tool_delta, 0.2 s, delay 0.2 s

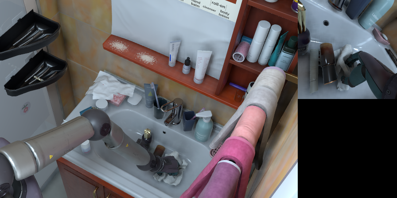R 140 1526 758, 0 100 0, 90 0 44, 37, tips 15 19 124, 24 71 125, 6 71 125, -10 40 66, -21 39 59. Camera 1542, 3 80 60, 100 -4 0

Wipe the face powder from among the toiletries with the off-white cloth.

R500500501500500500487t500506500i500492500m500492500r500500499l500500500
